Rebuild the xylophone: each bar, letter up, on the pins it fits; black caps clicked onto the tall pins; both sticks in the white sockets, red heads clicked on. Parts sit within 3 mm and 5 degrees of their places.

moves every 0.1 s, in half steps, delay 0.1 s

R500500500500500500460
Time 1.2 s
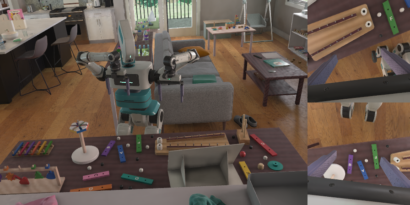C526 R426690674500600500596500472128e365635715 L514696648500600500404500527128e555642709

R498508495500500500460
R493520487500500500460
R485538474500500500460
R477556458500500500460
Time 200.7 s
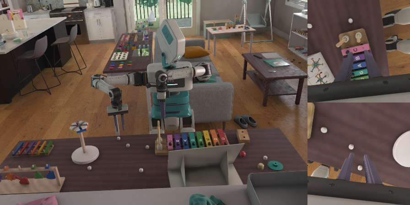C526 R428736633500600500402500482029e387672696 L502712630500600500511500599032e571651660

L602528480501508498500e589514500
L600530479501508498500e586518505
L599530480500508500500e583522510
L601530481501508498500e578522515
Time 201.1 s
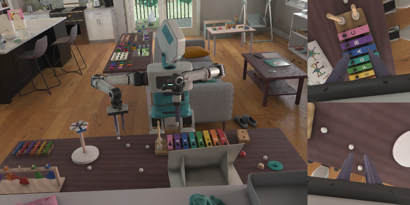C526 R428736633500600500402500482029e387672696 L525718625499600500518501598056e592654660

L602530480501508498500e573522516
L600530479501508498500e571526520
L600532479501508498500e566526524
L600532479500508500500e561524526
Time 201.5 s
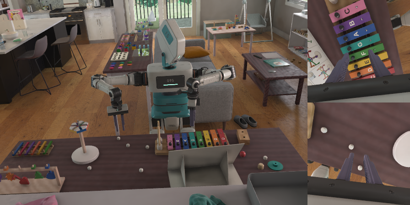C526 R428736633500600500402500482029e387672696 L547724621499600500525500597056e610660664

L600528479500508500500e557522528
L600530479499508497500
L600530479499508497500
L599530480500508500500
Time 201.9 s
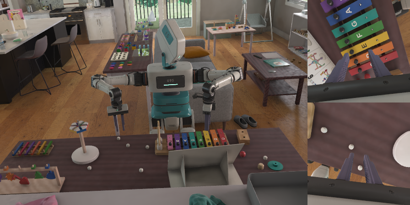C526 R428736633500600500402500482029e387673696 L570731616500600500531500595056e623666670

L599530480500508500500e536520526
L600532479498508499500e531516526
L598534478498508499500
L595542480501508498500
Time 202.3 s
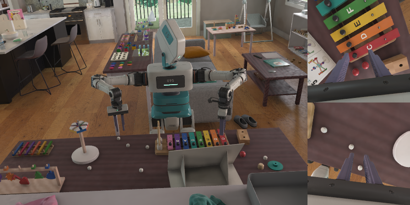C526 R428736633500600500402500482029e387673696 L592738612499600500537500593056e631671676

L586552483501510498500
L574562485498510499500
L552560487498508499500
L526548494
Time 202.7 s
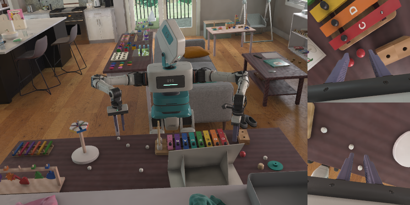C526 R428736633500600500402500482029e387673696 L612750608499600500544500590056e635677679

L508530498498502499500e502506501
L503512499e500496500
hold
hold
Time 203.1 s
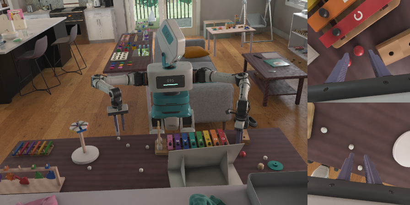C526 R428736633500600500402500482029e387672696 L615757607500600500546500589056e636679679

hold
L499512502
L497526501
L500540500
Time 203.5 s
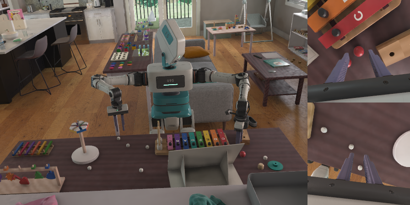C526 R428736633500600500402500482029e387673696 L615759607500600500545500589056e636680679

L500548500
L500540500
L500528500
L500514500
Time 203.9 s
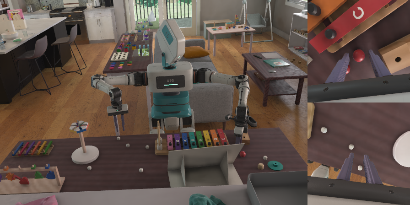C526 R428736633500600500402500482029e387673696 L615768607500600500545500589056e635683678

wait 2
L500498500500500500460
L500498500500500500460
L500500500500500500460
L500500500500500500460
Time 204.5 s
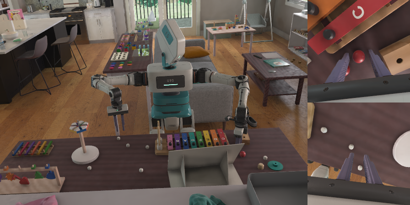C526 R428736633500600500402500482029e387673696 L615769607500600500546500589052e635684678

L500500500500500500466
hold
L500498500
L500484500
L497464501
